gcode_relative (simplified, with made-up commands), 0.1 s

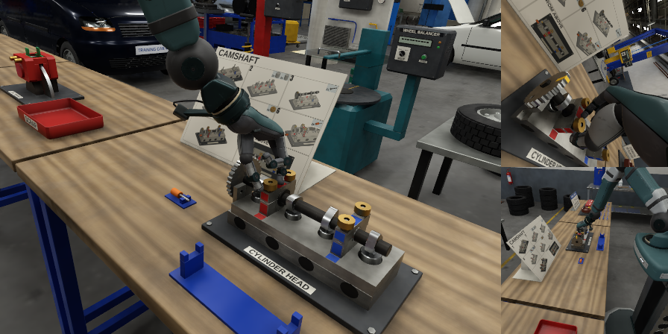R 446 -414 977, -13 -38 -92, 95 -31 0, 20, tips 15 22 124, 15 71 125, 6 44 74. Base. Camera -38 -678 1279, 76 48 -45, 56 -82 7

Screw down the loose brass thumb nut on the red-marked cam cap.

G91 G1 X0.0 Y0.0 Z0.0 A0.0 B0.0 C0.0 S15.8
M100 (thumb) -0.1 6.2 0.0
M100 (index) -0.1 -4.6 -0.1
